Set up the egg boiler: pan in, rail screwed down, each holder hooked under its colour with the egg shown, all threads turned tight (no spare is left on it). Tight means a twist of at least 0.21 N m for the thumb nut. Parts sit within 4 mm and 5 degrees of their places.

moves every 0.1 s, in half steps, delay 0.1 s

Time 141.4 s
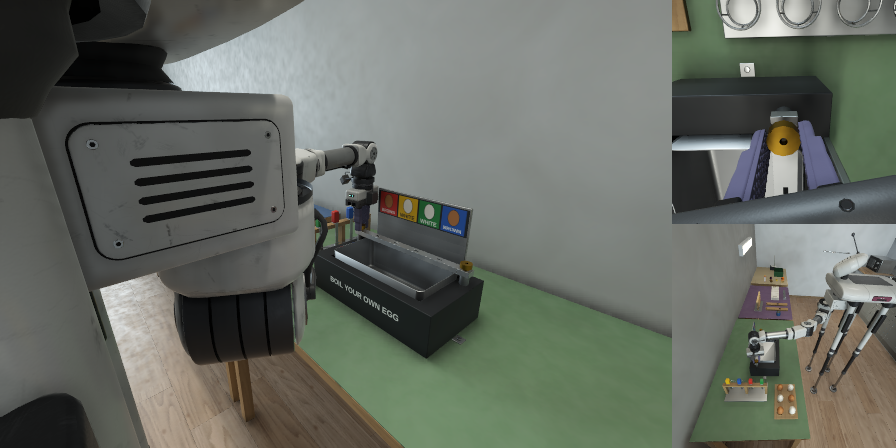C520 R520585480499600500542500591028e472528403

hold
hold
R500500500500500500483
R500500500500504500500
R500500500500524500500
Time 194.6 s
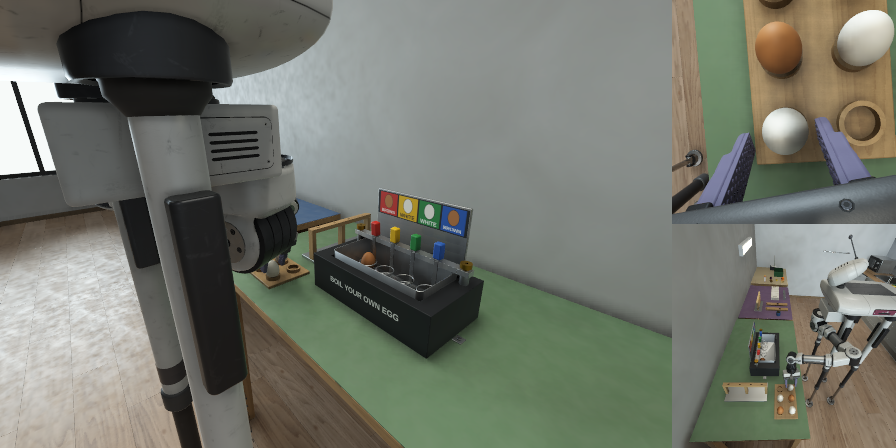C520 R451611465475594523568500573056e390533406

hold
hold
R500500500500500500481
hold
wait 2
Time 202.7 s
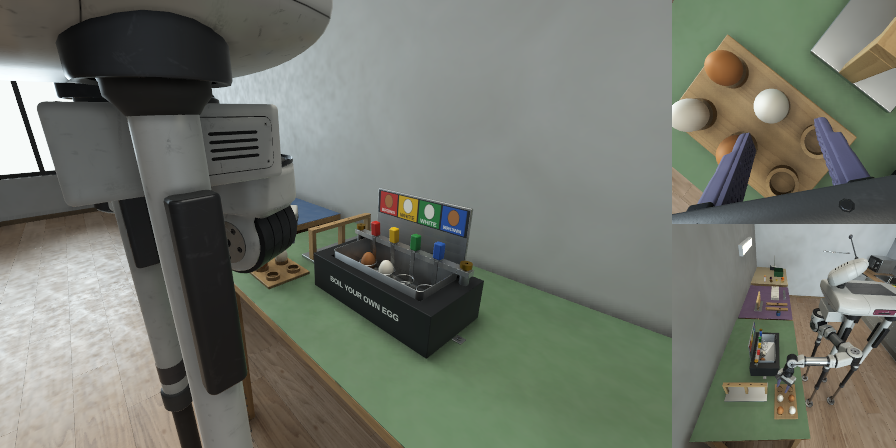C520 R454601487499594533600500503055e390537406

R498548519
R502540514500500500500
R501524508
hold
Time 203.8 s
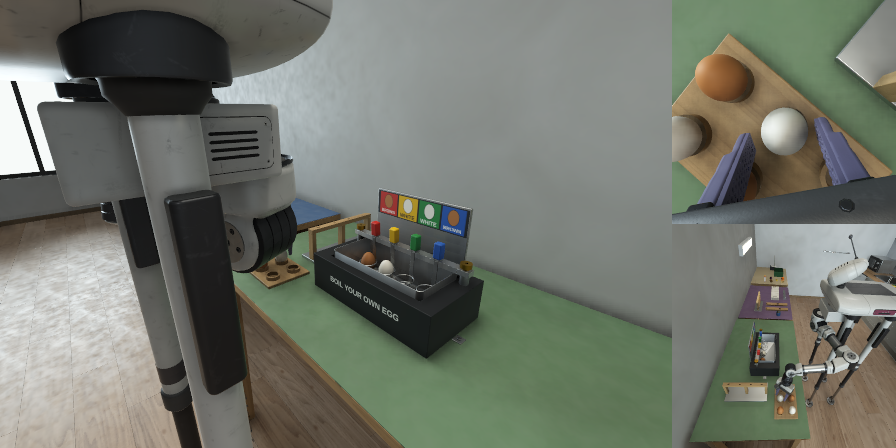C520 R453611491499594534600500503053e391541408

hold
hold
hold
R500490500500500500497
R500472500
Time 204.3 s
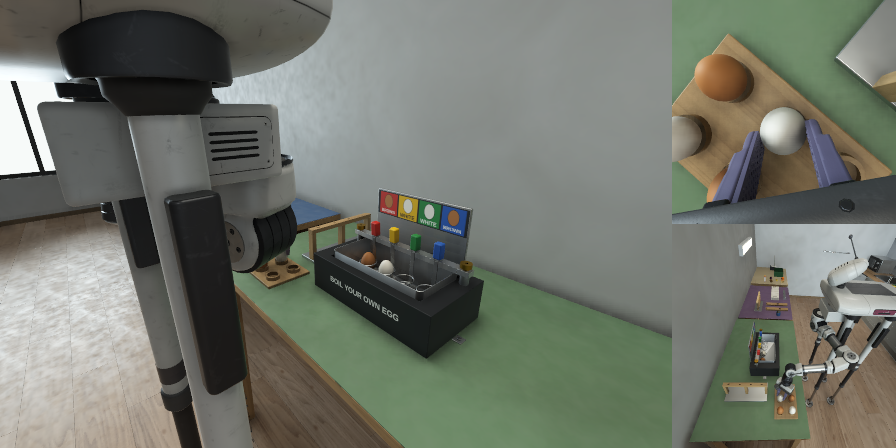C520 R453610491499594534600500503039e391541408

R508450493
R521434483500502500500
R541430468500508500500
R557430454500514500500
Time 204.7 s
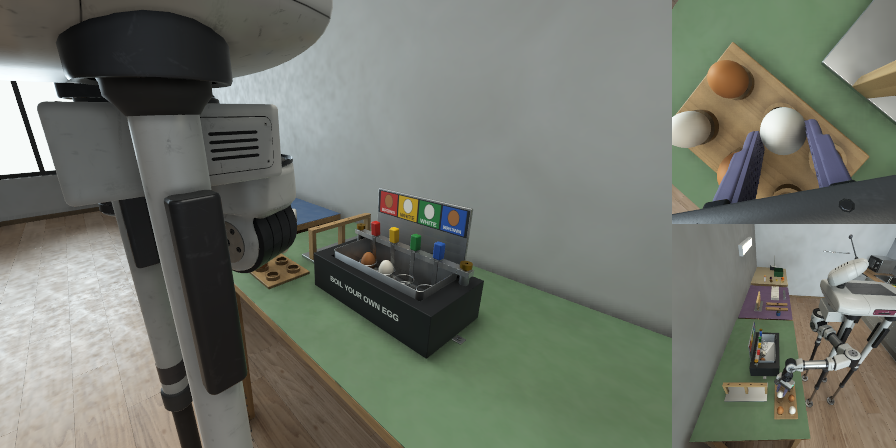C520 R458598488500594534600500501039e391534407

R568434447500520500500
R573440443500524500500
R575446442500526500500e511478512
R575448442498528499500
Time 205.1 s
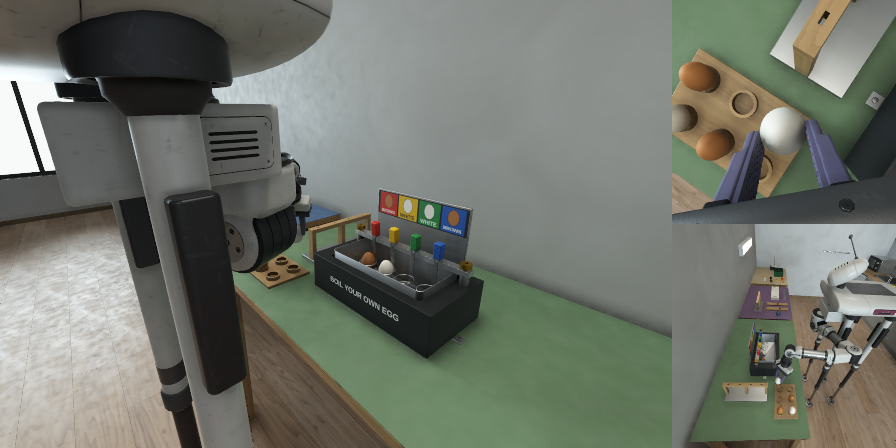C520 R472585476505594534599500485039e393527409

R579452440498528499500
R580456438499528502500
R581462437499528502500
R582468435498528499500
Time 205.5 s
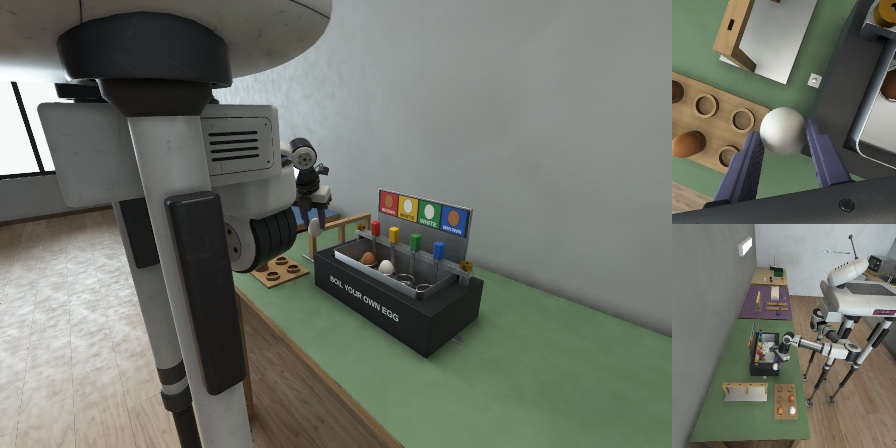C520 R487577465510594532595501468039e396523412

R585474435498528499500
R587478433498528499500
R587486433500528500500
R585492432500528500500
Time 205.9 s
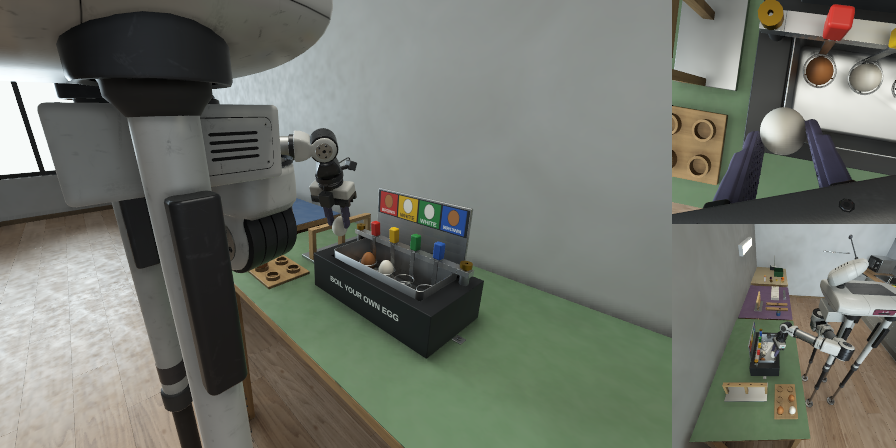C520 R507571450517594528585500447039e407518423

R586502431498528499500
R588508432498528499500
R587520436500528500500
R587532442500526500500
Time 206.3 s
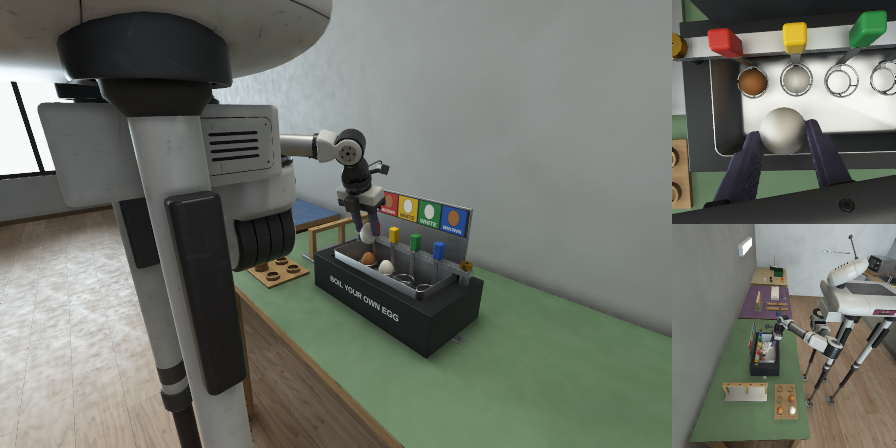C520 R525573436522594524572500431039e422516435

R580550454498522499500
R569568471498514499500
R553572488500508500500
R533564501500504500500
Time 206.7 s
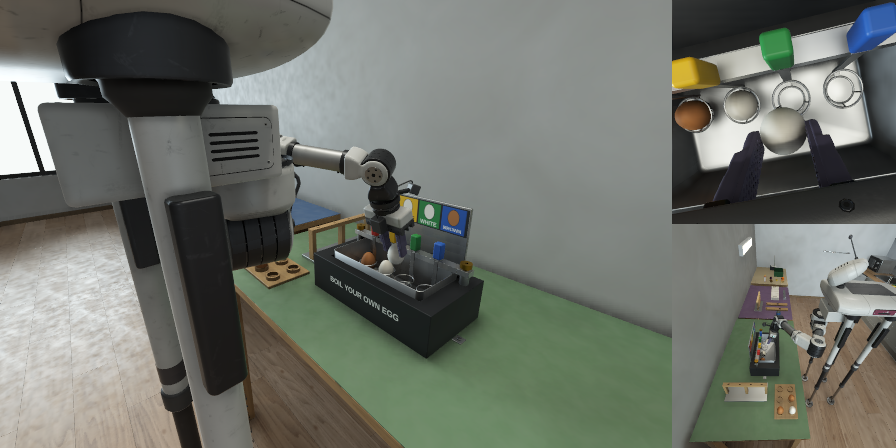C520 R538584429525595521564500423039e436518442

R516544505
R506520505
R500504503
hold
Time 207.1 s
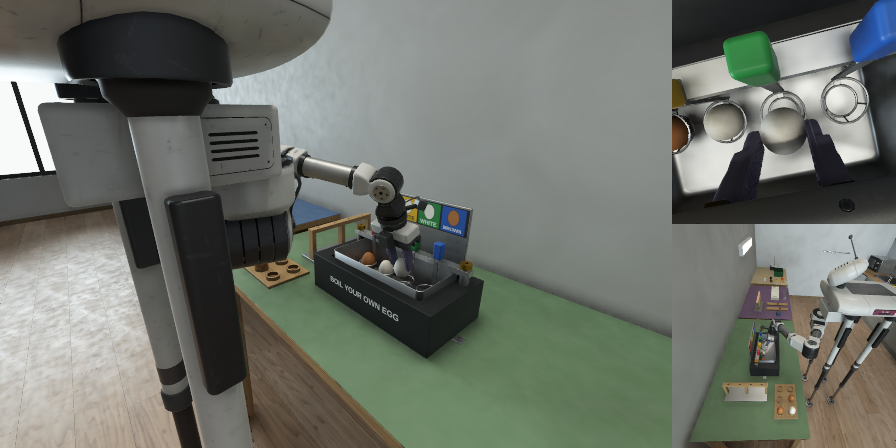C520 R542592430525595520563500422039e442523445

hold
R503514502
R508530506
R511536509
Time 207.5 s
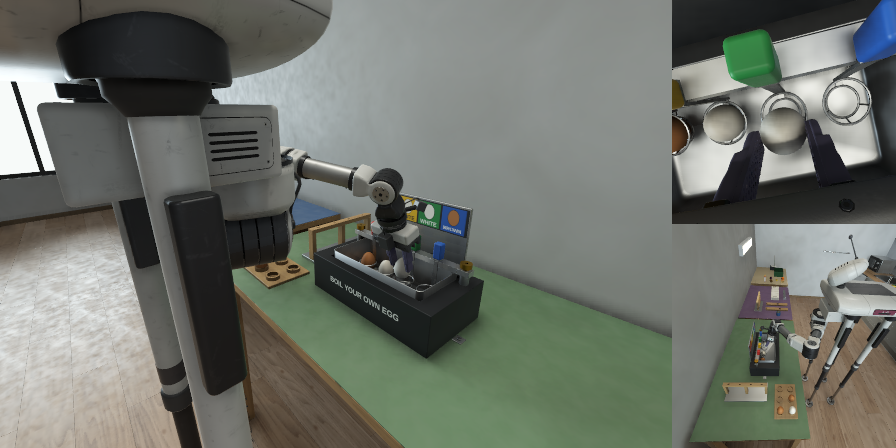C520 R542595430525595520563500422039e443524446

R510534510
R508528506
R506520505
R505514504
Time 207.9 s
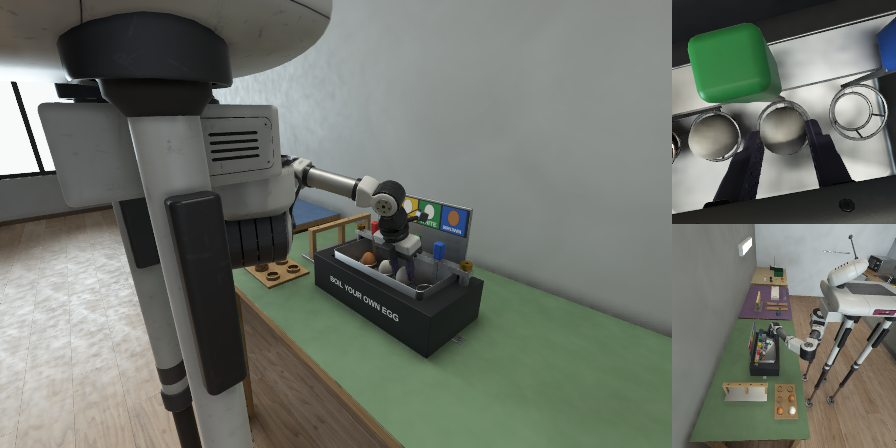C520 R544601432525595520563500422039e445528447

R503510502
hold
R500502500
hold
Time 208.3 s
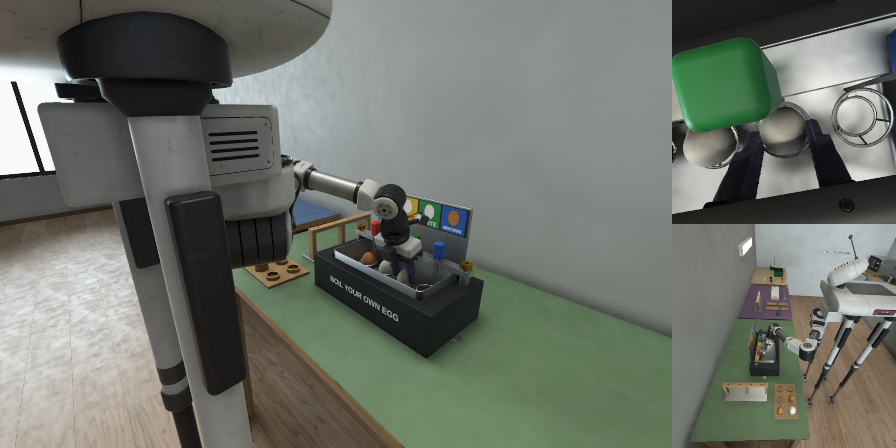C520 R545602432526594521563500422039e445528447

hold
R500502500500500500509
hold
hold
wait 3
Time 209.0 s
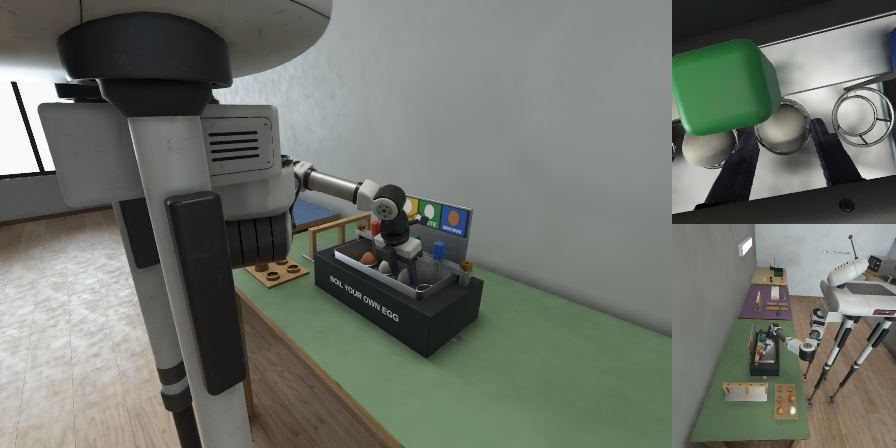C520 R545602432526594520563500422048e445529447

R497488498
R491466493
R483444489
R480432487
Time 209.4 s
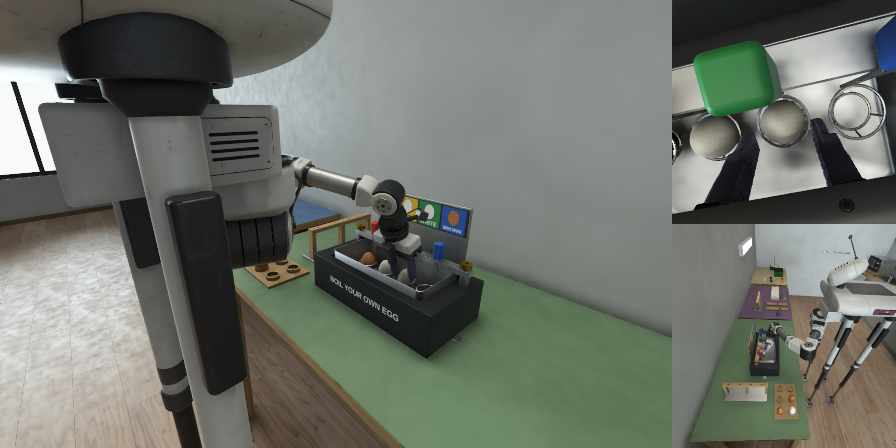C520 R543596431526594520563500423048e443525446

R483444489
R492472494e493462489
Re503452490
R502500501500500500507e507450488
